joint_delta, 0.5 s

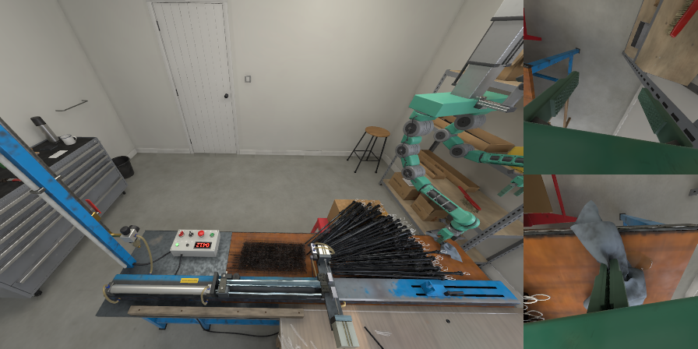R joints 0 7 26 55 146 106 148, 519 -245 718, 1 -1 -100, 4 100 -1, 2. L joints 0 -27 85 58 114 155 102, 440 237 973, 0 0 -100, 20 98 0, 104. Torso joints 303. Base. Camera 805 -1527 1782, -74 20 -64, 25 97 1

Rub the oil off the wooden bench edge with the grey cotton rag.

R414564460451515474596498 L501496504500498501497500 B500500500
